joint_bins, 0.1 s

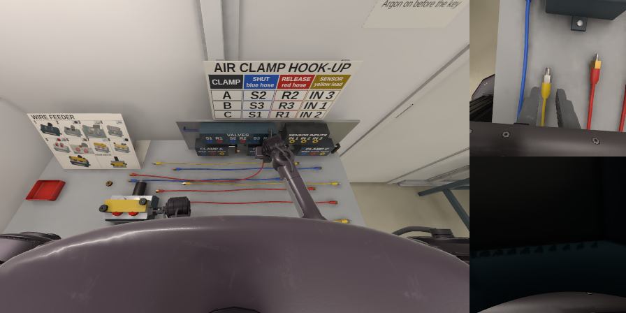R joints 5 5 -15 86 -7 -73 23, 524 -151 62, 28 0 -96, -1 -100 0, 12. L joints -22 35 -45 115 62 -86 82, 231 247 47, 0 29 -96, 100 1 0, 22. Torso joints 934. Base. Head 0 60. Camera 121 1 778, 50 0 -87, 0 -100 0

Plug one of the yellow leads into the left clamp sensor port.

128 128 128 128 128 128 128 0 122 118 138 121 123 136 122 51 128 128 128 128 128 128
